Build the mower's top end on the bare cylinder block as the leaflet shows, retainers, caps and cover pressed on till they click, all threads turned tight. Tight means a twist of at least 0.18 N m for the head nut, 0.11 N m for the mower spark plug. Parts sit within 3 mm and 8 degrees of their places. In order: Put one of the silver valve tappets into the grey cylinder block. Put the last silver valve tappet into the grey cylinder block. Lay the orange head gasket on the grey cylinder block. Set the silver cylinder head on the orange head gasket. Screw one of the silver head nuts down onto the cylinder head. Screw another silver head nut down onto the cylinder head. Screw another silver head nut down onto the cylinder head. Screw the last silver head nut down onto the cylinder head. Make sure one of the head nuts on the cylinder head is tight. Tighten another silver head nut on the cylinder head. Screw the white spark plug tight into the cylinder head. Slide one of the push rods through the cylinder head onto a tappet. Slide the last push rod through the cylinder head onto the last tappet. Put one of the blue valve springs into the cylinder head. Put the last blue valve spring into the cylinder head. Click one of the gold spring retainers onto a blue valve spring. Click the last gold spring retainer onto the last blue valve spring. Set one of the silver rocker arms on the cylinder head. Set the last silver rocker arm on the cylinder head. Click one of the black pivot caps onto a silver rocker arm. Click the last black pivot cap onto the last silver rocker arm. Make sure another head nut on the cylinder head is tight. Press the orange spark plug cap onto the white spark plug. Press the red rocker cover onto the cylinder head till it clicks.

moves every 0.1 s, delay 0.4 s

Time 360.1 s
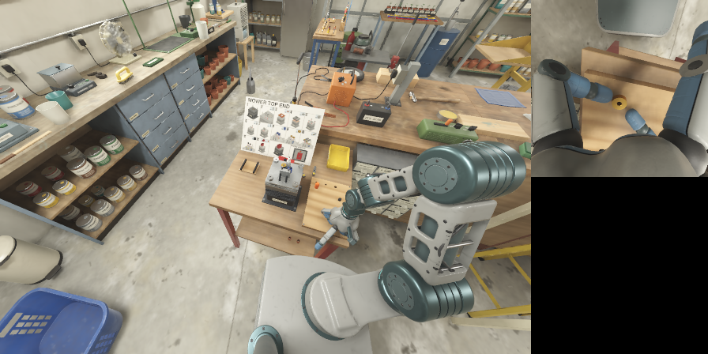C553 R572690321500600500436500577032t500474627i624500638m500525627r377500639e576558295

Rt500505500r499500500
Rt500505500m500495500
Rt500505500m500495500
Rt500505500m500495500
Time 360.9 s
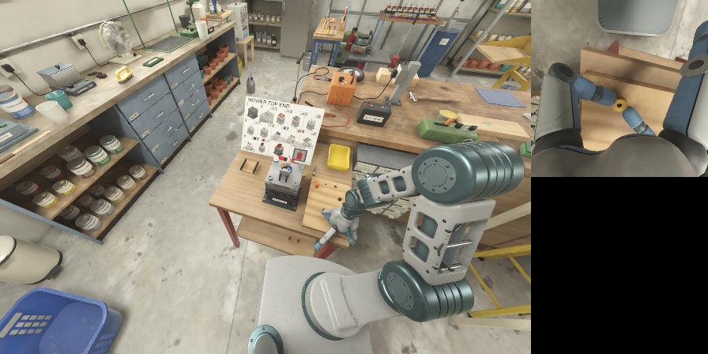C553 R572690321500600500436500577018t500482627i624500638m500519627r376500638e576558295

Rt500503498m500496497r507500506
Ri493500505r507500506
Ri493500505r507500505
Rt500502499i493500505r507500505
R499499500i493500505r507500505
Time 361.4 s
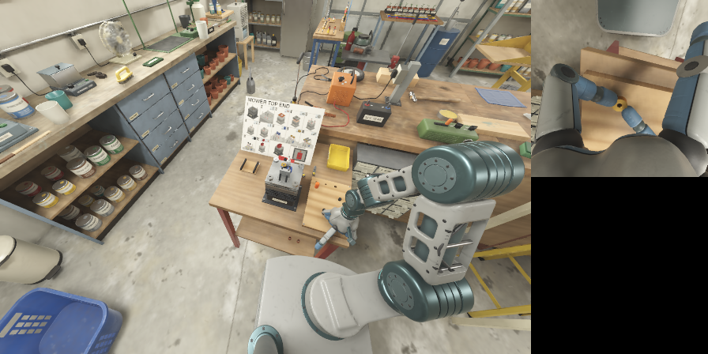C553 R572690321500600500436500577016t500483627i621500641m500518627r377500639e576558295

R499491500i493500505r507500505e501496488
R497481501i493500504r507500505e502494478
R491470508i493500504r507500505e501491470
R484463515500499500500i493500504r507500505e498491476
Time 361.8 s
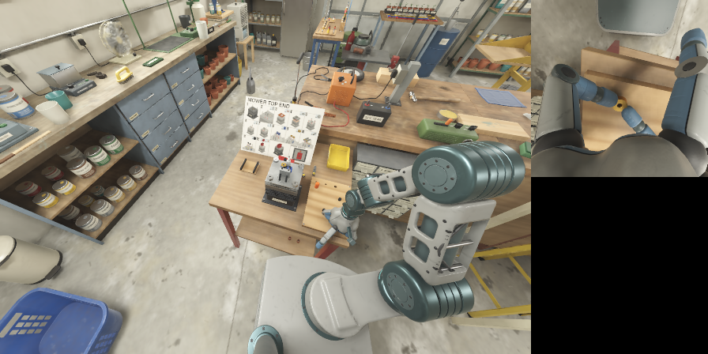C553 R572690321500600500436500577015t500483627i613500647m500518627r381500642e576558295

R476461524i493500503r507500505e496490485
R469460530500499500500r507500504
R466461532r507500504
R465462533499498500500i499500501r507500504
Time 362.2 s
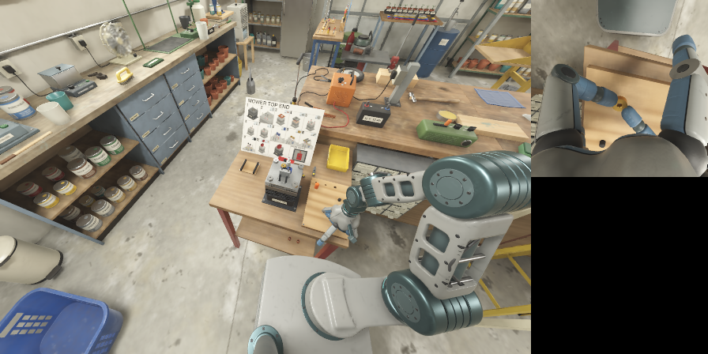C553 R571684323500600500436500577015t500483627i605500652m500518627r388500647e577556287

R464463534r507500503
R463465535500499500500
R463466536500499500500
R463467536500499500500
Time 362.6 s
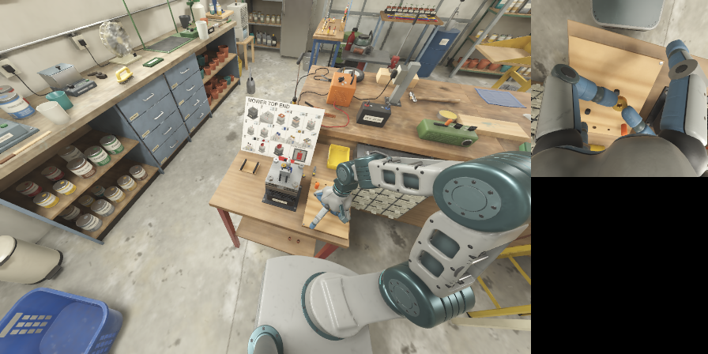C553 R559667334500600500435500576015t500483627i598500655m500518627r396500652e574552283

R462469536500499500500
R461472536
R463478535500499500500
R468486531
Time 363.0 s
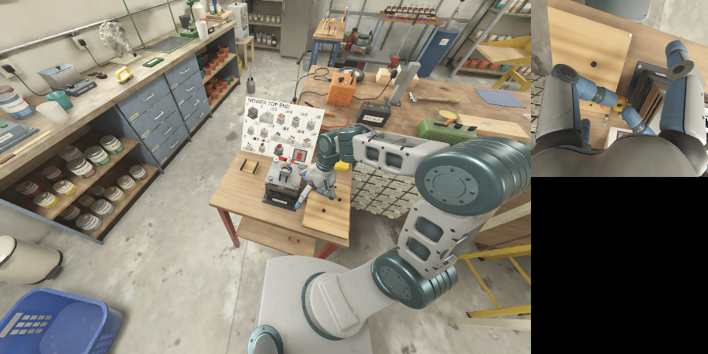C553 R543651349500600500433500575015t500483627i598500656m500518627r403500656e570552291

R479499520501499500500
R490509509
R498508503
hold
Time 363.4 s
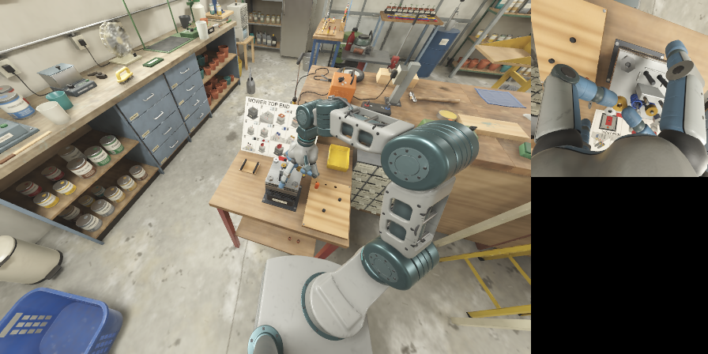C553 R528639364500600499432501574015t500483627i598500656m500518627r403500656e561555303

hold
hold
R500501499
R499504499
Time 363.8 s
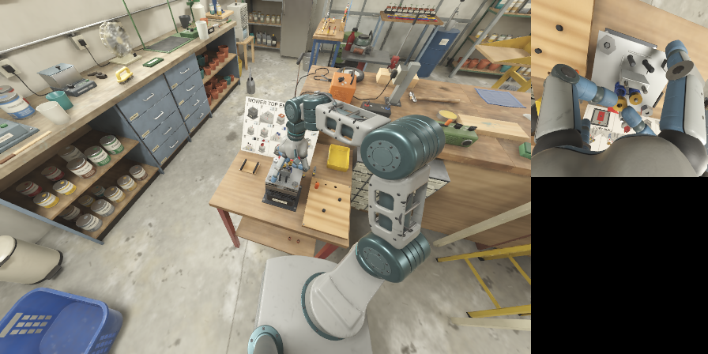C553 R522640369500600500432500573015t500483627i598500656m500518627r403500656e556557309

R499505499
R499505499
R500505500
R500505500
R501505500
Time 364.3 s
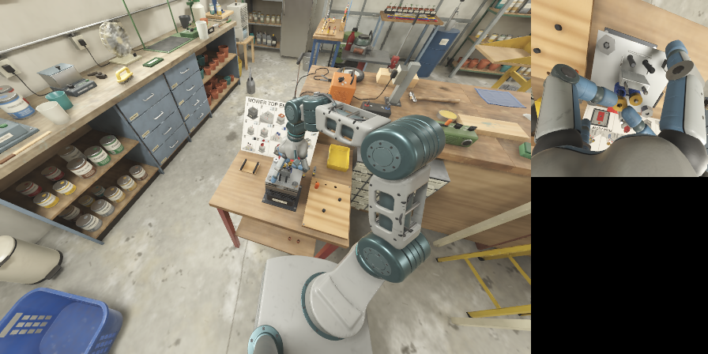C553 R522641369500600500432500573015t500483627i598500656m500518627r403500656e556557309

R500505500
R500505500
R500505500i501500499r499500500
R500499500i504500498m500498499r496500498
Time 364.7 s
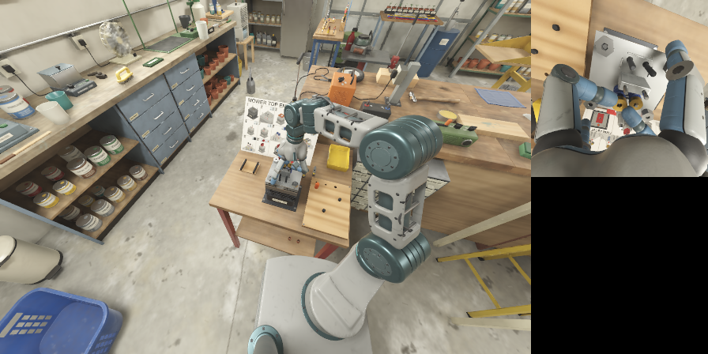C553 R521643369500600500432500573015t500483627i598500656m500518627r403500656e556557309

Ri505500497r495500498
Ri505500497r495500498
Ri502500499r497500499
Ri499500500m500497498r501500500
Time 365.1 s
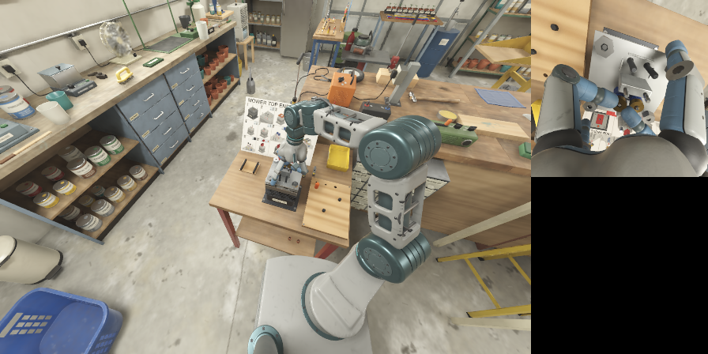C553 R521645369500600500432500573013t500485625i598500656m500516626r403500655e556558310

Ri497500502r503500501
R500501500i496500502r504500502
R500503500
R500504500r502500501
R501505500i498500501r502500501
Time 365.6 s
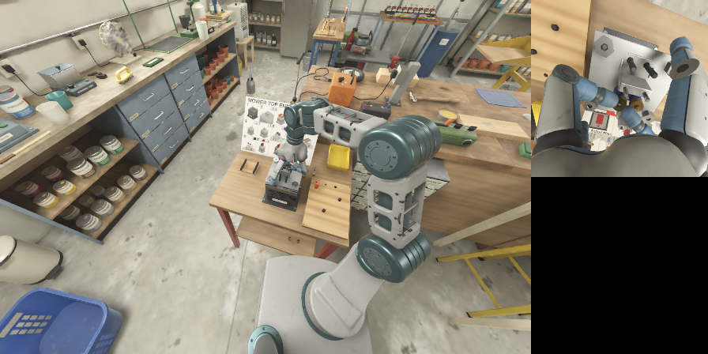C553 R521644369500600500432500573013t500484626i602500653m500516626r398500654e556557309

R500500500
hold
Ri503500499r497500499
Ri505500498r495500498
Ri505500497r495500497
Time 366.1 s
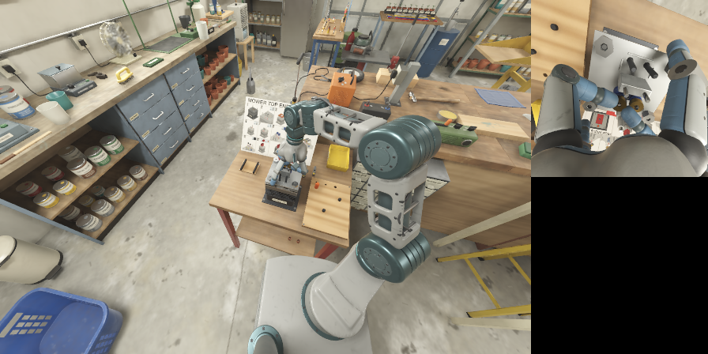C553 R521645369500600500432500573013t500484625i599500655m500516626r402500655e556557310

Ri504500498r496500498
Ri503500498r497500498
R501498500
R501495500
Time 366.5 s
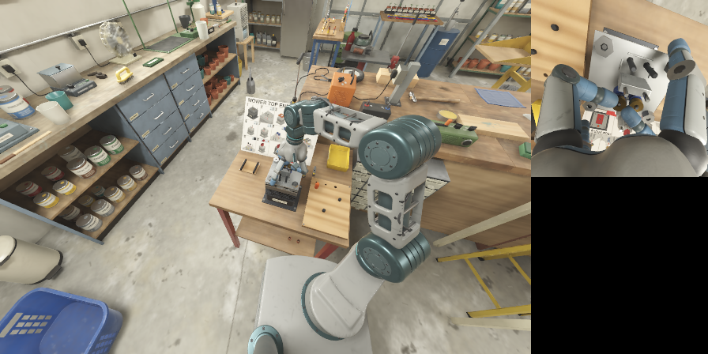C553 R521644369500600500432500573013t500484626i601500654m500516626r399500654e556557310

R500492500
R500490500t500502499i498500501m500497498r502500501
R500493500i496500502r504500502
R500497500i495500503r505500503
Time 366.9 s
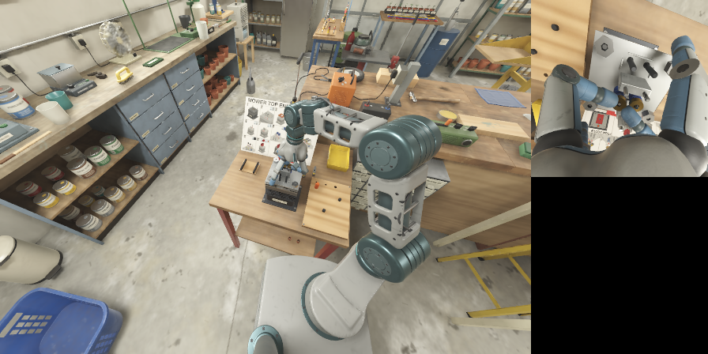C553 R522644369500600500432500573013t500484627i604500652m500516626r396500652e556557309

Ri495500503r505500503
hold
hold
R500501500
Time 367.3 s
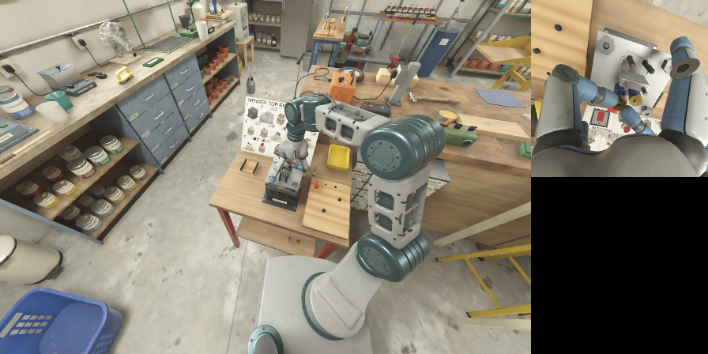C553 R522641369500600500432500573013t500484627i602500653m500516626r398500653e556557309

R499502501
R499503501
R499504501
R500505500
R500505500
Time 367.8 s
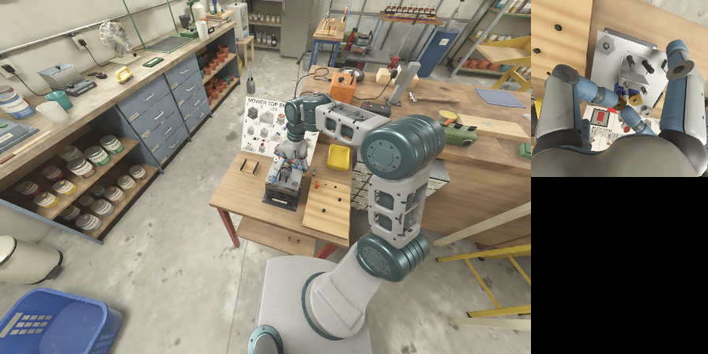C553 R521641369500600500432500573013t500484627i598500656m500516626r402500656e556557309

R500500500
Rt500503498i499500500m500498500r501500500
hold
hold
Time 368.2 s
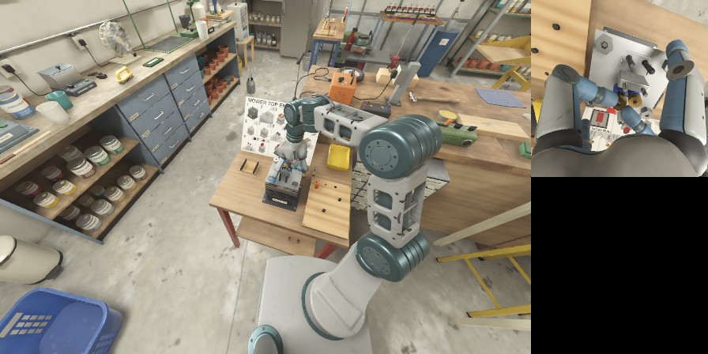C553 R521642369500600500432500573013t500484627i598500656m500516626r402500656e556557309

hold
hold
R500496500
R499493500
